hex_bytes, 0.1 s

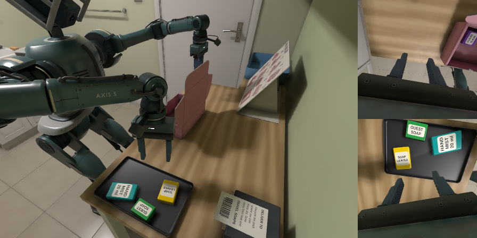R -75 397 342, -3 98 -19, -99 -1 10, 65. L 95 339 876, 0 100 0, -50 0 -87, 44. Base. Camera 509, -1 61 79, 100 2 0

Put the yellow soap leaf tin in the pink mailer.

8A57648B07E57F68AE69480080080080080080098F800800800
